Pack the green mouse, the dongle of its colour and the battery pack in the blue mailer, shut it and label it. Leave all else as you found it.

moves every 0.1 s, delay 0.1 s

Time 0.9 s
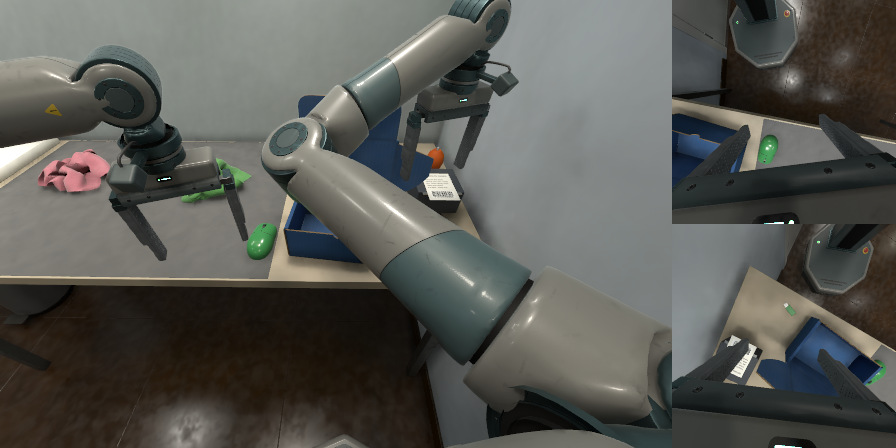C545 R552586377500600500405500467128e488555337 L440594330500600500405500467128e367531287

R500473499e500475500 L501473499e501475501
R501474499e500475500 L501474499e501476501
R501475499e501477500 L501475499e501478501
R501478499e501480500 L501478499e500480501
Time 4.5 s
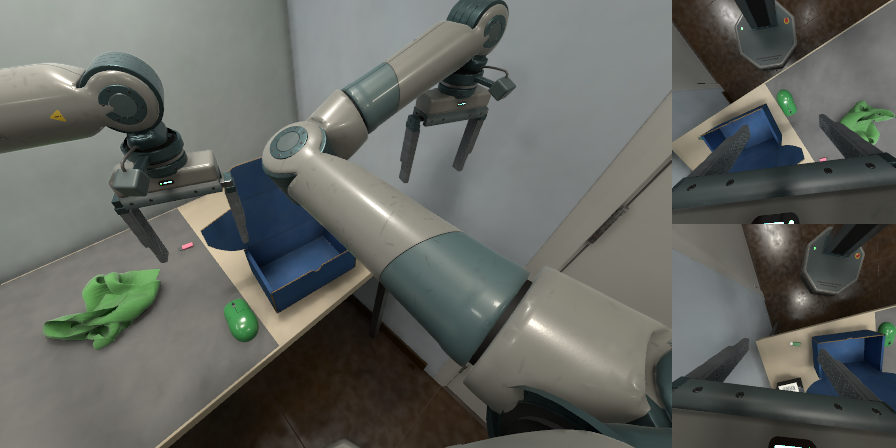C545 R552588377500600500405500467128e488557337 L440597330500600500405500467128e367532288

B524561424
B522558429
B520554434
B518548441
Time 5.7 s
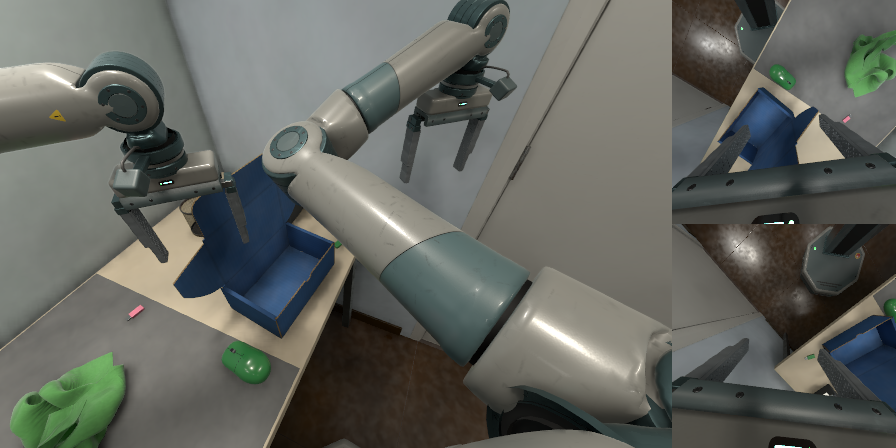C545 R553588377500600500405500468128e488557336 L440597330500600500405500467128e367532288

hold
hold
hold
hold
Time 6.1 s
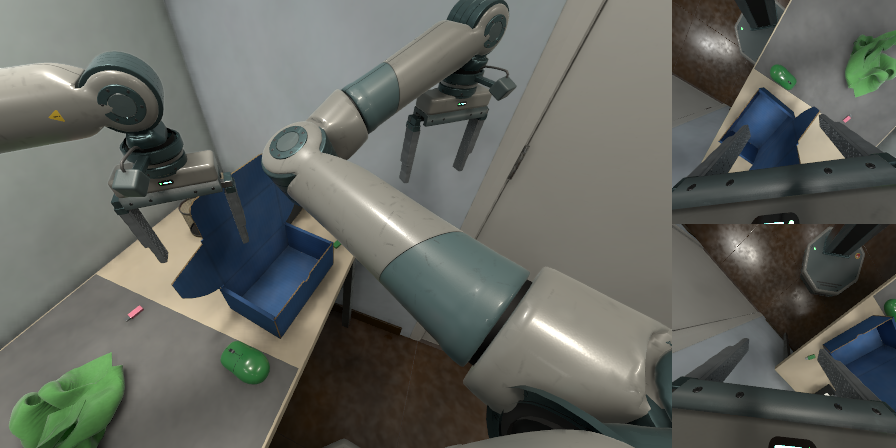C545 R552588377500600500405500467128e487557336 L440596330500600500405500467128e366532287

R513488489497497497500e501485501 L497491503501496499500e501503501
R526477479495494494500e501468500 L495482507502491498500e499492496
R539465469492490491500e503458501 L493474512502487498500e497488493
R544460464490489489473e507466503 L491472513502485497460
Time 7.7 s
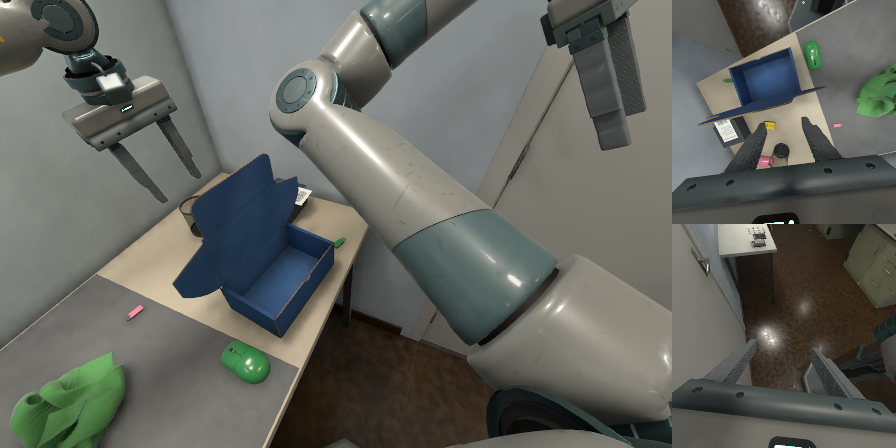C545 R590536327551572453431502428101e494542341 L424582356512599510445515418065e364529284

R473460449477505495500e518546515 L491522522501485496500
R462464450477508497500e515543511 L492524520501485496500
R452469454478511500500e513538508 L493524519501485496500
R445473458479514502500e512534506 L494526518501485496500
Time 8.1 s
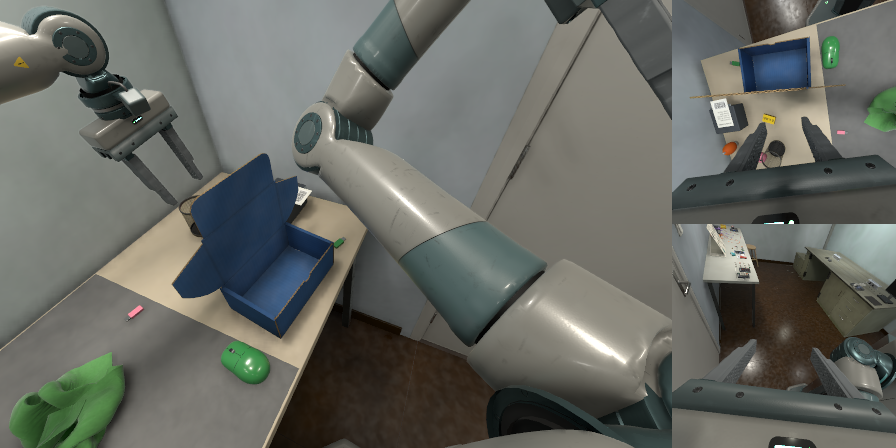C545 R578523310550555433426487434101e499555344 L421590364514598513462518409065e363534285

R439477462481516504500e510531504 L494526517501485495500
R435483465483517505500e511532504 L495528516501485495500
R432487469485518506500e513531504 L495527517501485495500
R430490472487519508500e520532507 L496527516501485495500
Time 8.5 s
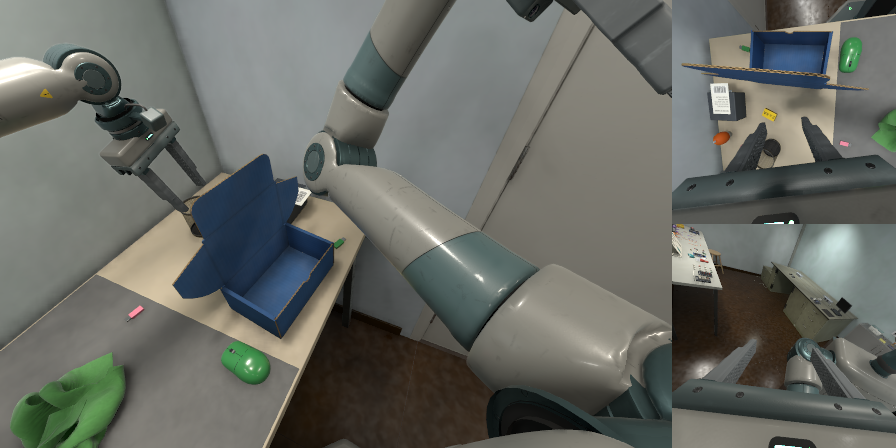C545 R556516298534542416417471452101e502565345 L418600370517597517480520404065e363540286

R429494475489520509500e520529506 L497527516500485495500
R429498477491521510500e522530506 L497528515500485495500
R428503479493521511500e522529505 L497528515500485494500
R428508482495520512500e522530504 L497529515500485494500
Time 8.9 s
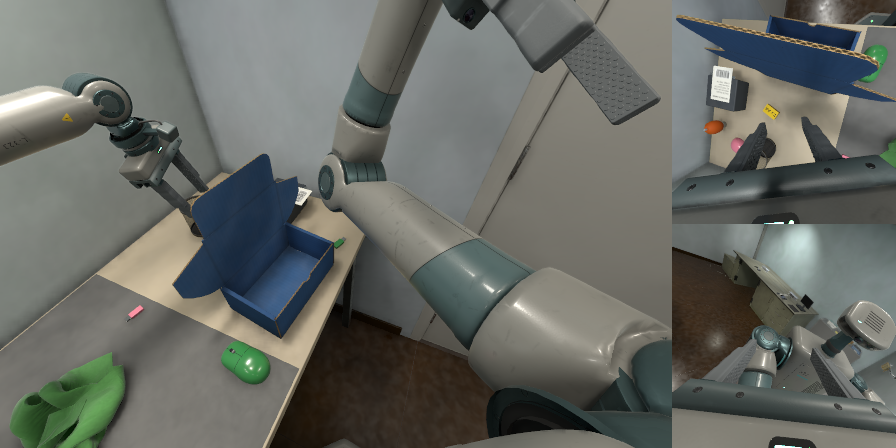C545 R529515289506533406413455479101e508574347 L417611377521596520501520402065e363546287

R428513485497519513500e524530504 L497529515500485494500
R429518487499518514500e528529504 L497529514500485494500
R432525489503517514500e532529505 L498528514500485494500
R435532491506515514500e537525506 L499528514500485494500
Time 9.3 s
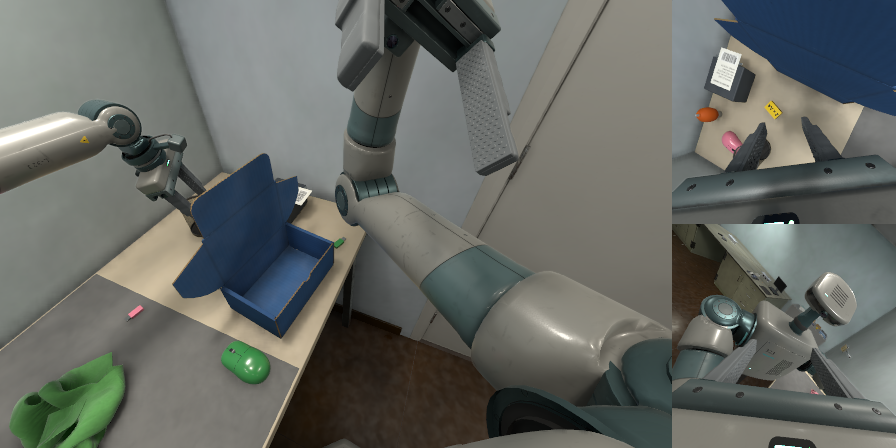C545 R507520285485531406418443494101e516583348 L416621381524594523518519404065e364553288

R439540494510513514500e531524503 L499528514499486494500
R444546496513511514500e530522502 L499529514499486494500
R449552499516508513500e530519502 L499529514499486494500
R455556500518506511500e531516503 L499530513499485493500
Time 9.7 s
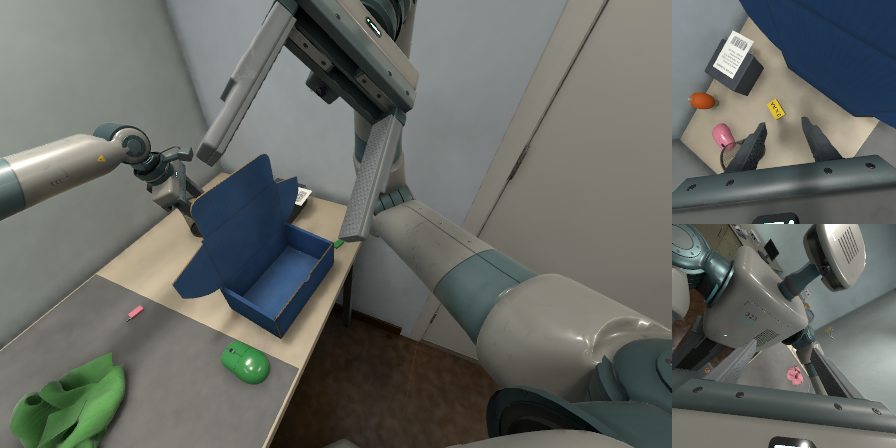C545 R487535284468540414427431495101e526590349 L415631387527593526536515408065e366560290

R461560502520503509500e529513503 L499529513499485493500
R466563504522501508500e527510503 L500529513499485493500
R471565505523500507500e527505503 L501529513499486493500
R475565506523499505500e524504503 L501529513499486493500
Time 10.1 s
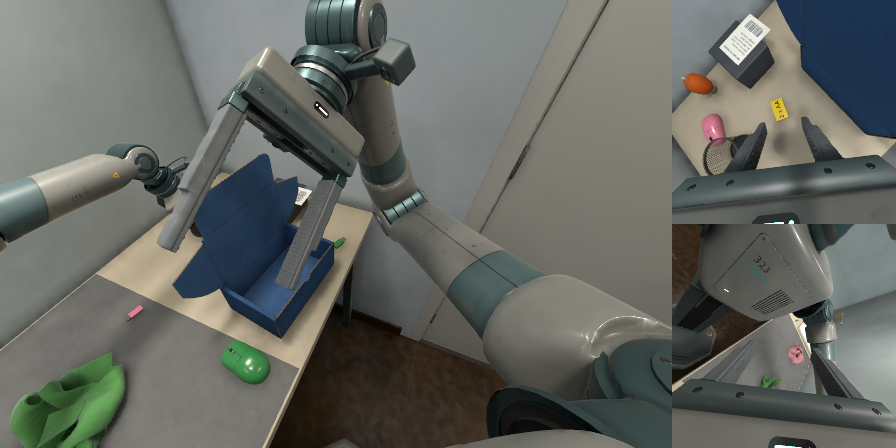C545 R474556285462556426435427479101e535593350 L415641392530591529552510415065e369567291

R478565507524498504500e524501504 L502529513499486493500
R481565508524497503500e517500502 L503529512498486493500
R483565509524496502500e514502501 L503528511498487494500
R485565509524495501500e512499502 L503525510499489494500
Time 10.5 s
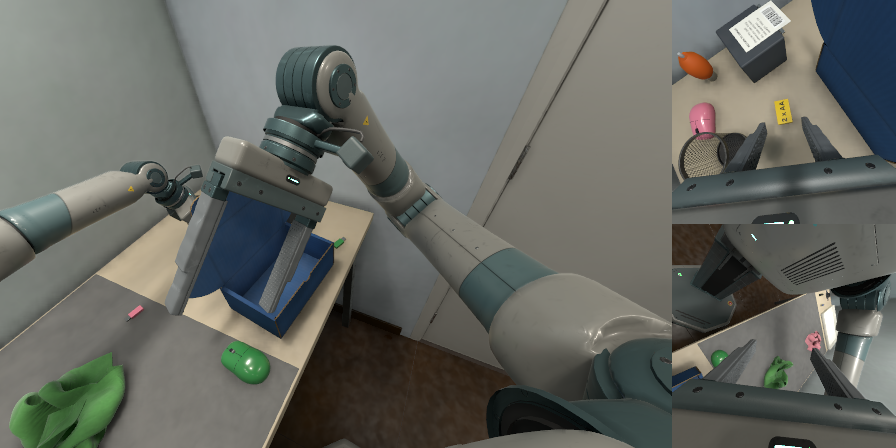C545 R466578288462572443439433457101e541593351 L415652396532589532566502425065e373575293

R486564510524495500500e508501501 L503515506500492496500
R487564510524495500500e504504499 L502507502500496498500
R488564510524495500500e504500500
R489565510523494499500e502502499
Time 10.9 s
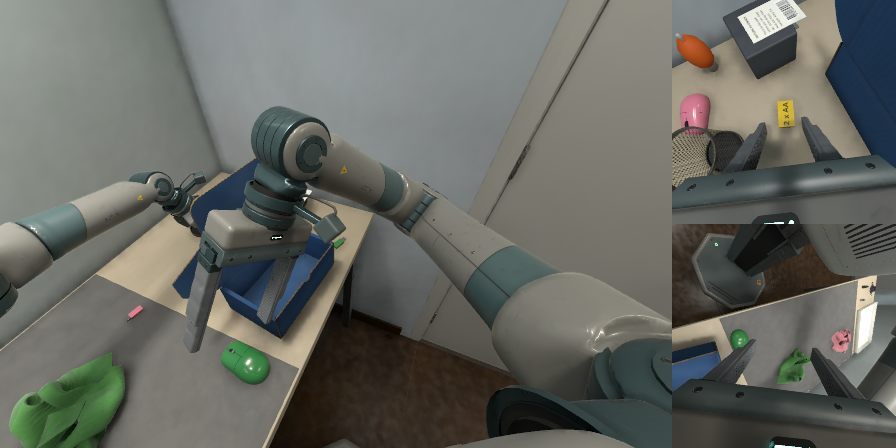C545 R461601292465586462442448437101e542594351 L416656398534588533571499430065e374578294

R490566511523494498500
R490567512523494498500
R490567512523495498500
R490567512522495498500
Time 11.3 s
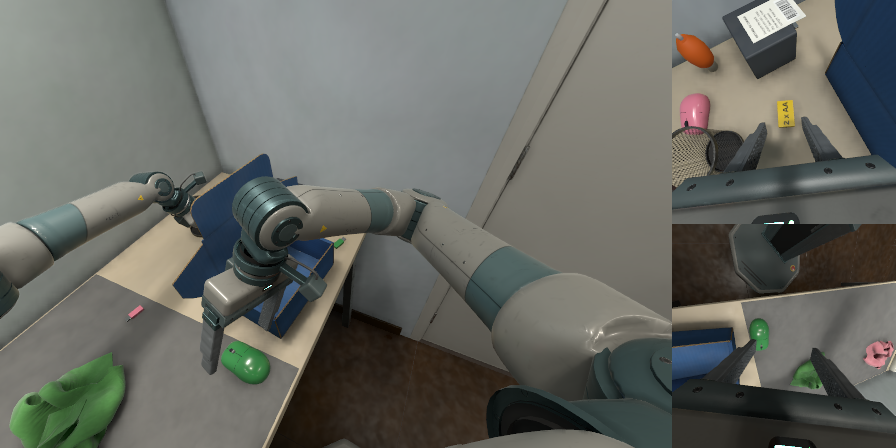C545 R457624296469594484446469421101e540598349 L416656398533588533571500430065e375578294

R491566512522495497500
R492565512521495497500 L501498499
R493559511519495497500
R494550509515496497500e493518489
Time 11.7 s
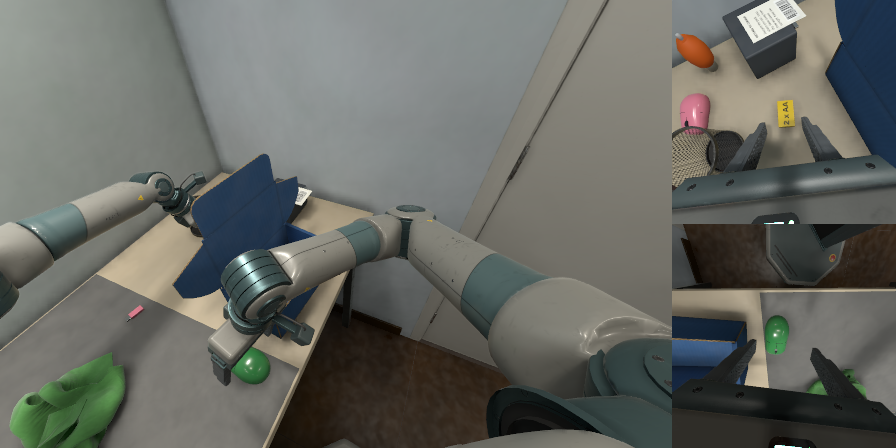C545 R453649301474596508452494413101e537605345 L416656398533588533571500430065e375578294

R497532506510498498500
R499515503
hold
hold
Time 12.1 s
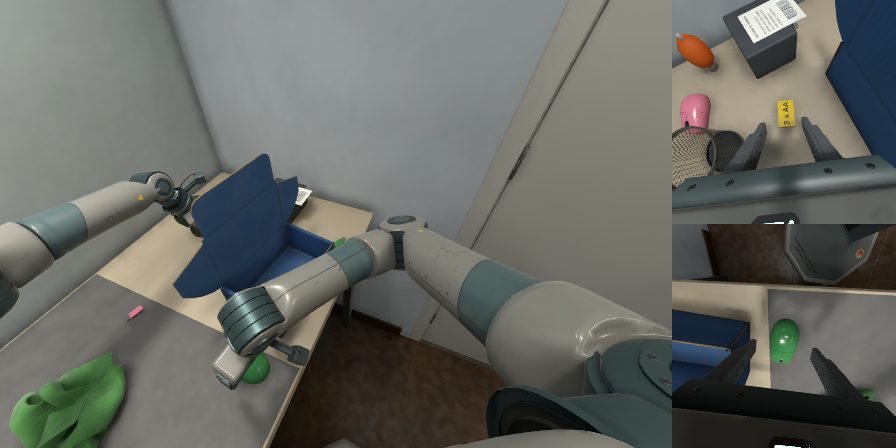C545 R452656303475596514452501412101e535608343 L416656398533588533571500430065e375578294

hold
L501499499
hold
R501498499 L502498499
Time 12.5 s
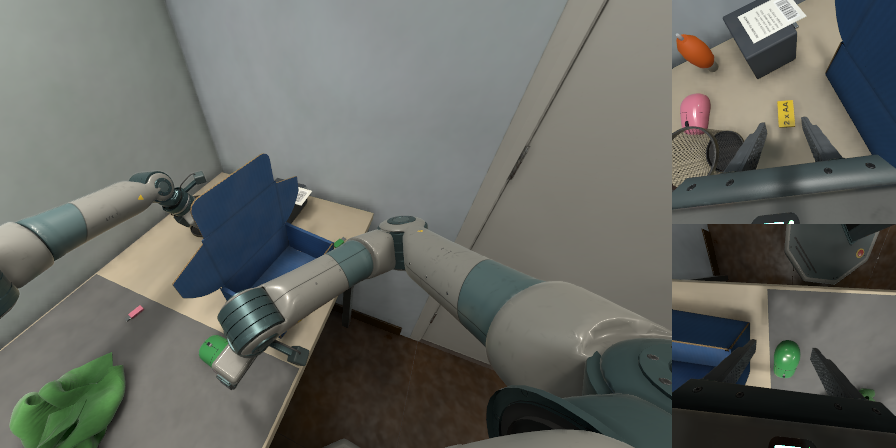C545 R452655303475596514452500412101e535608343 L416656398533588533571500430065e375578294

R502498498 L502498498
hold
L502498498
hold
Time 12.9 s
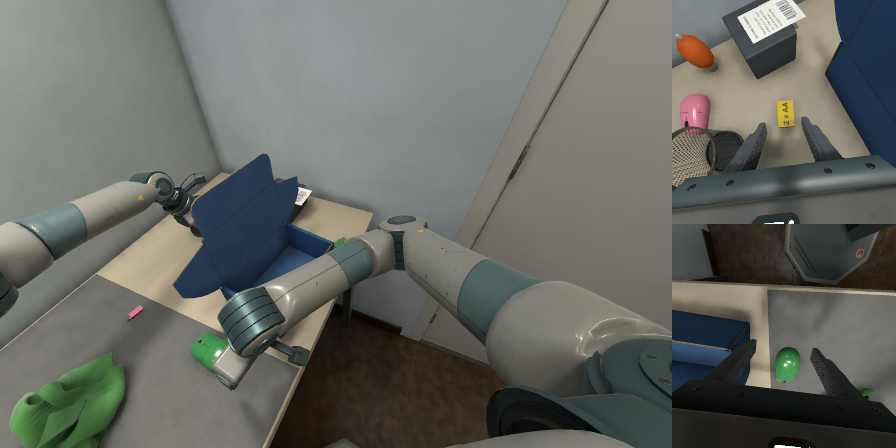C545 R453655302475596514452500412101e535608343 L416656398533588533571500430065e374578294

hold
hold
R487501503
R472504507
R456506511
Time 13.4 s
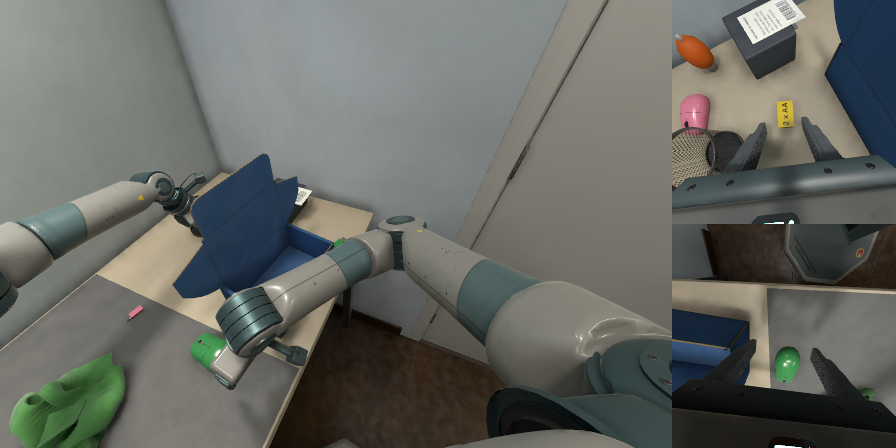C545 R449656303475596514452500412101e532608343 L416656398533588533571500430065e374577294

R450509513500500501500 L500499499
R452517513e474503490
R460526512e481509488
R474531509e490513489
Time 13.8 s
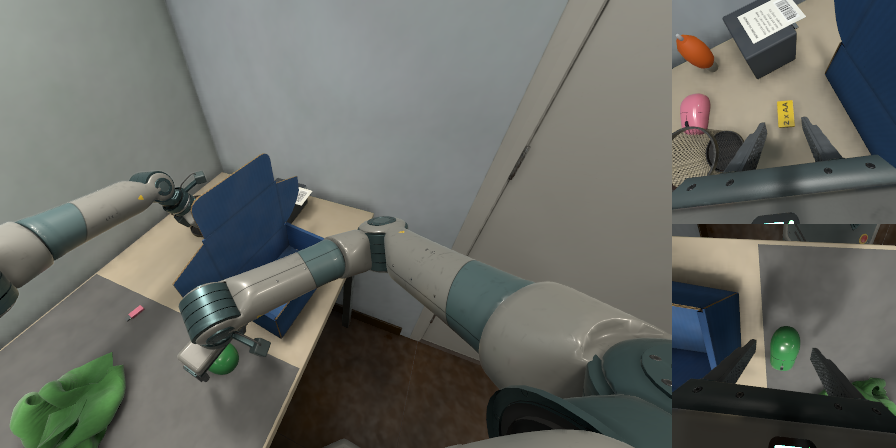C545 R433661308475596514452500412101e523608339 L416656398533588533571500430065e375577294

R485530506e497512491
R492526504e501511493
R495521503e501509494
R498514502
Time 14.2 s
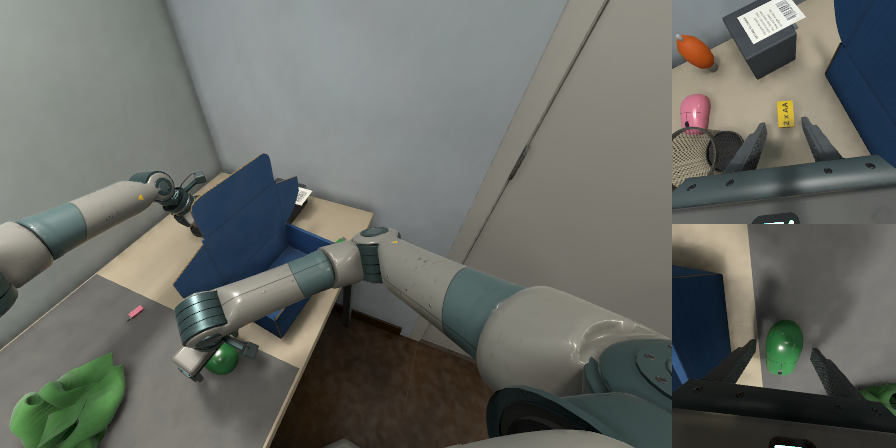C545 R427672310474596514452500412101e521611337 L416656398533588533571500430065e375577294

hold
hold
R501499499
hold
R501499499500500500460
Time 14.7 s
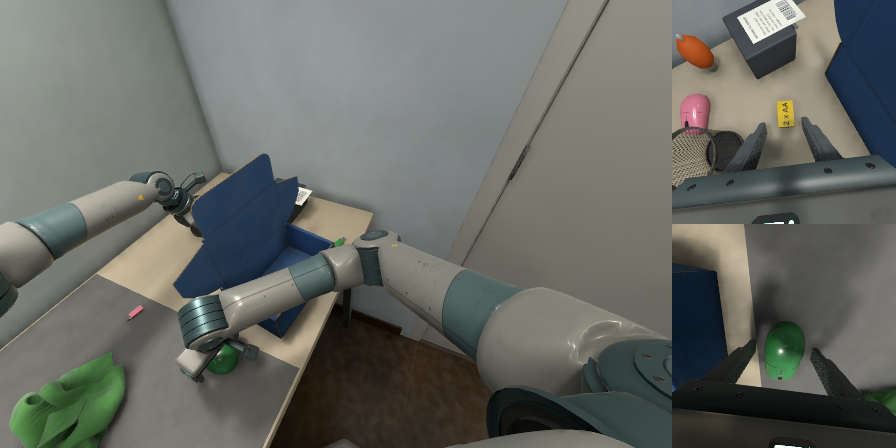C545 R427673310474596514452500412101e522612336 L416656398533588533571500430065e375577294

R501499499500500500460
R501499500500500500468
hold
hold
hold
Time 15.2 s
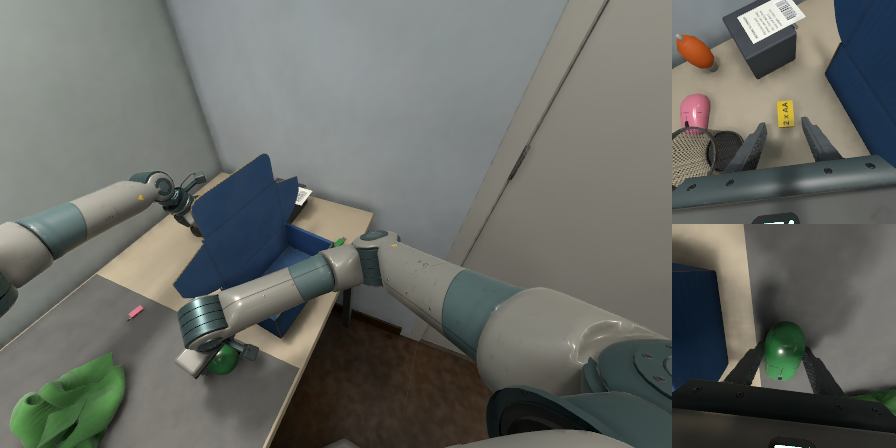C545 R427673310474596514452500412068e522612336 L416656398533588533571500430065e375577294

R506482494500500500490
R512464490
R522448487
R531444488e509481515
R538445499
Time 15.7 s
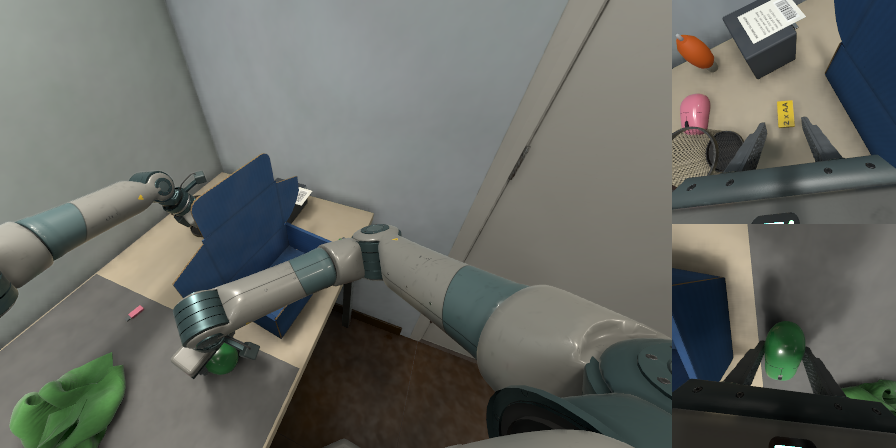C545 R432661307474595514452500412068e523607340 L416656398534588533571500430065e375577294

R542448512
R542454530
R540462542
R537471551e553475521
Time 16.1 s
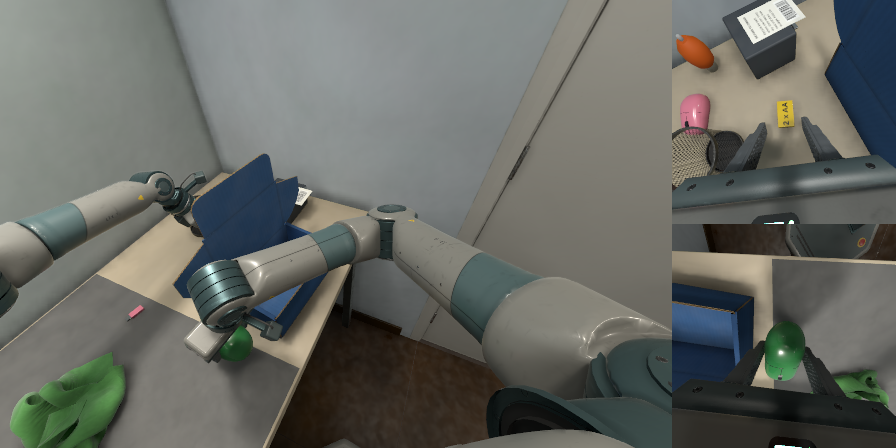C545 R445644312474596514453500412068e534598348 L416656398533588533571500430065e375578294

R535478557500501500500e555479516
R532484561e555482512
R530489563e552483509
R527494565
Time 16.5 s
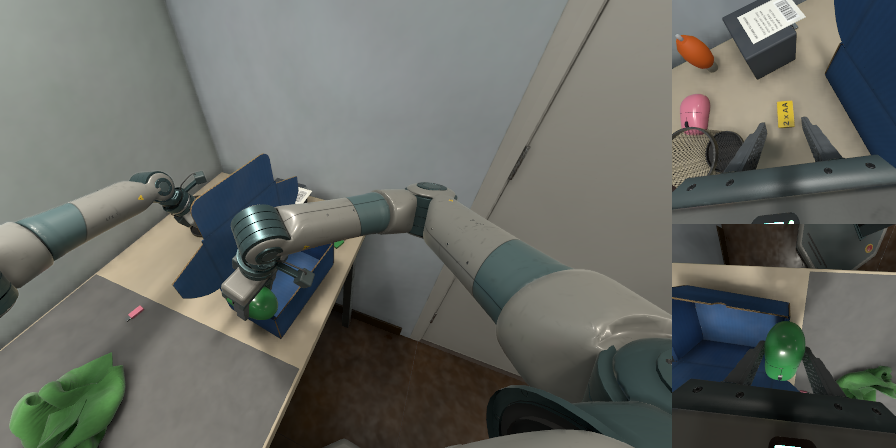C545 R458637335474596514452499412068e553591353 L416656398533588533571500430065e374577294

R526497565
R524501566501501500500
R523505564
R521509559
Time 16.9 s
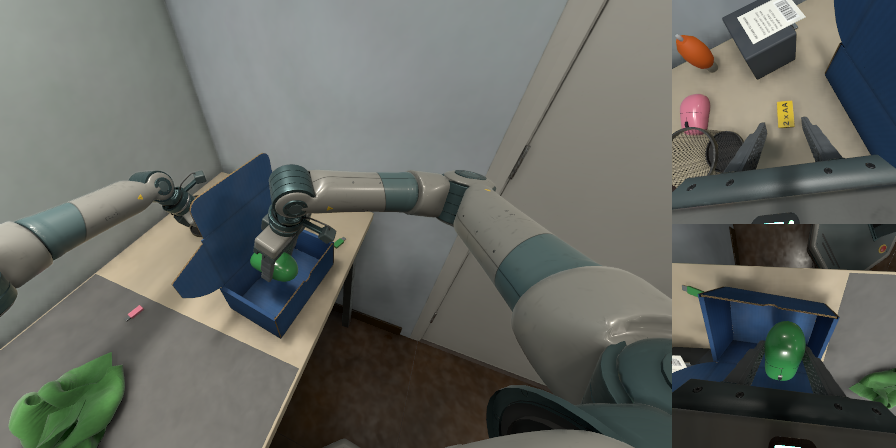C545 R465637355474596514452499412068e567586353 L416656398533588533571500430065e374577294

R518510550
R511508532
R505503515
hold
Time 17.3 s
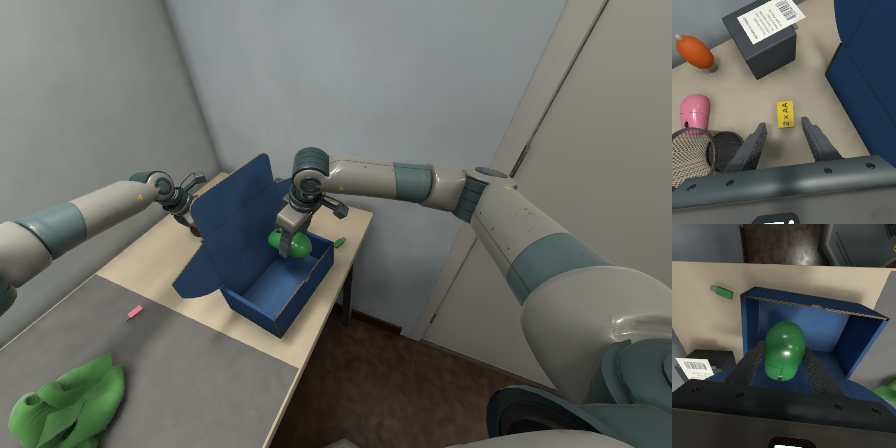C545 R470640371474596514451499413068e572585353 L416656398533588533571500430065e374577294

hold
R500499498
hold
hold
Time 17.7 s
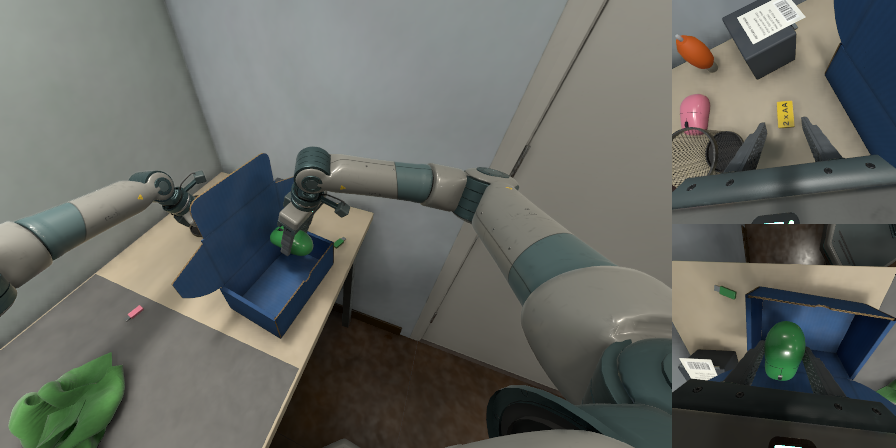C545 R471640371474596514451500413068e572585353 L416656398533588533571500430065e374577294

hold
R499499498
hold
hold
hold
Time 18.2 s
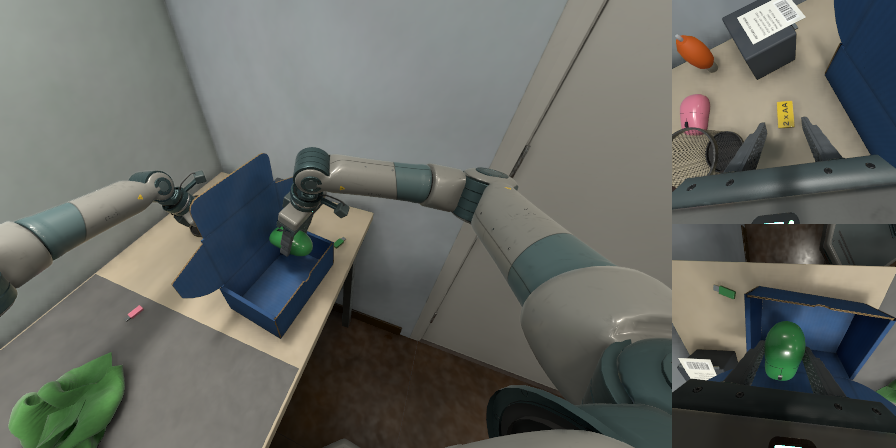C545 R470640371474596514451500413068e572586353 L416656398533588533571500430065e374577294

hold
R500514500
R500529500
R499544500
R499548500
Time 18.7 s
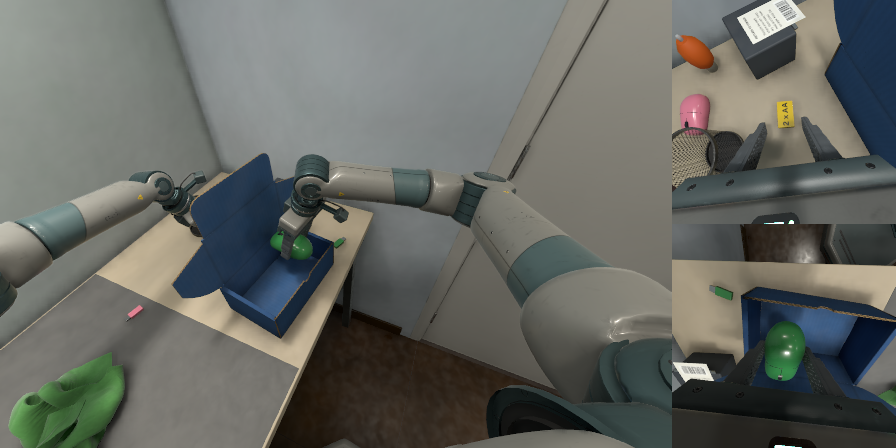C545 R470648372474596514451500413068e572590352 L416656398533588533571500430065e374577294

R499548500
R499545500
R500536499e495522491
R500527499
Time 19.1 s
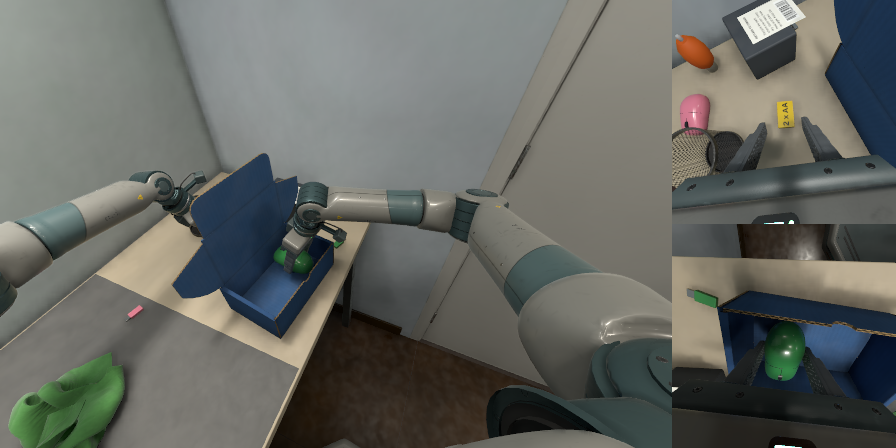C545 R470666372474596514451500413068e571598348 L416656398533588533571500430065e374577294

R500519499
R500517499
R500511499
hold
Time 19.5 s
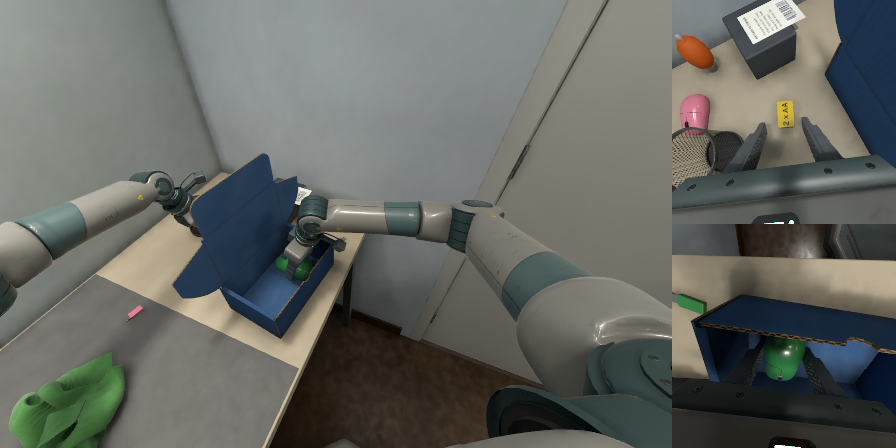C545 R469671372474596514451500413068e570601347 L416656398533588533571500430065e374577294

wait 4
R501498499
hold
hold
R501498499500501500512
hold
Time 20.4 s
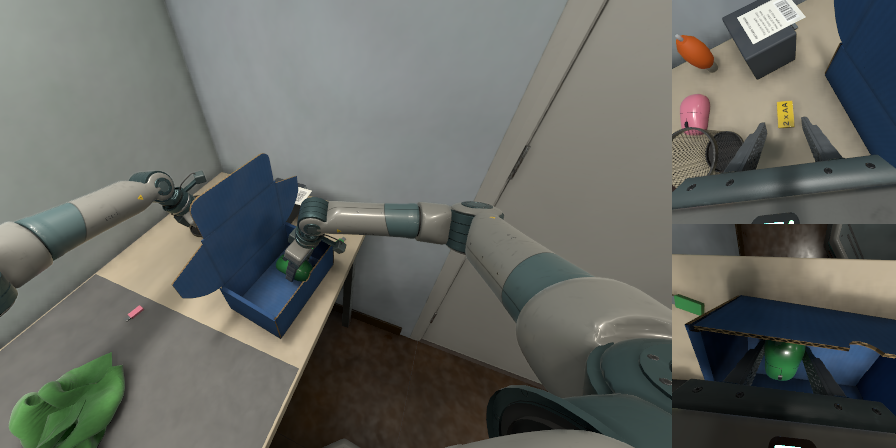C545 R469671372474596514451500413068e571601347 L416656398533588533571500430065e374577294

hold
R500499499
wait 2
L507513504500502500500
L514527509500504500500
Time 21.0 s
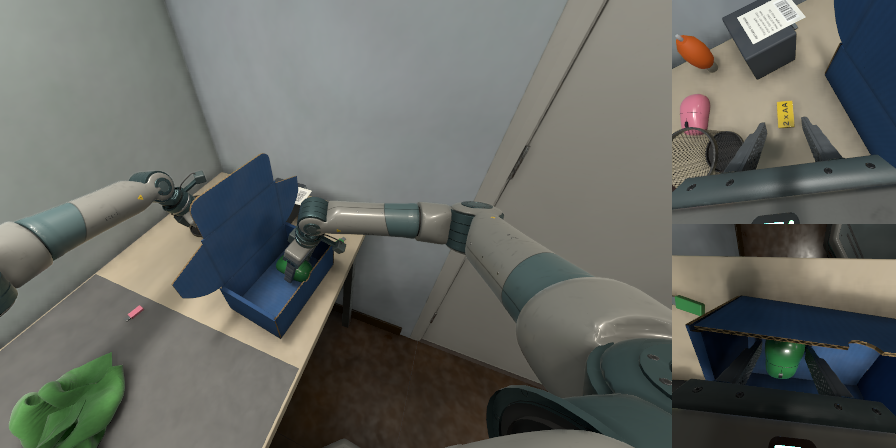C545 R470671372474596515450500413080e570601347 L416656398533588533571500430065e375578294

L518536511500505500500
L517533511500504501500
L513527509
L511521506501501501500
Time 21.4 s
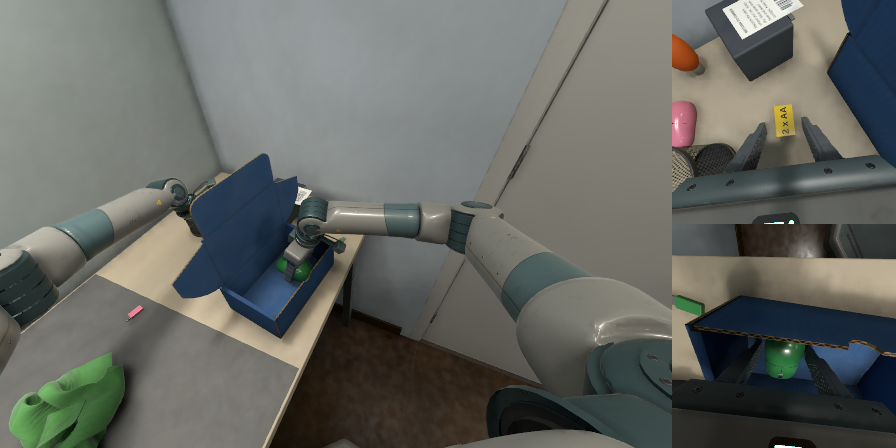C545 R469671372474596514450500413080e570601346 L421667402535588531567499426065e386585300

L506513503
hold
hold
hold
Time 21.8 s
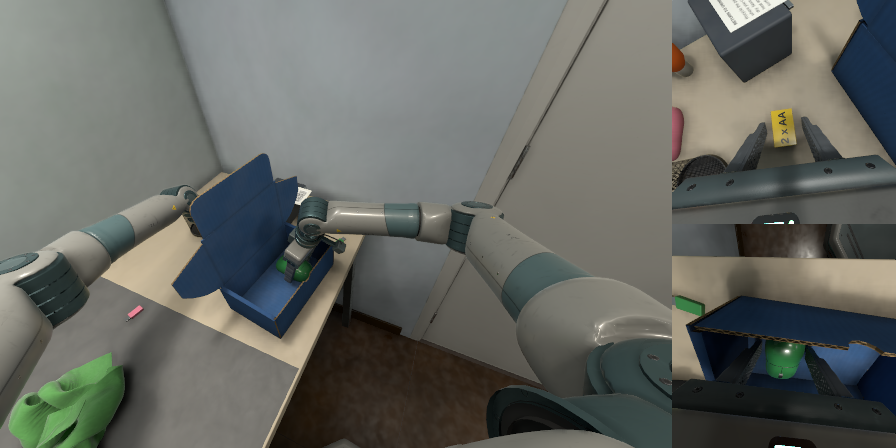C545 R469671372474596515450500413080e570601347 L423672404535588531567500425065e389588301

L501499498
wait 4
L500498498
hold
hold
L500498498500500500468
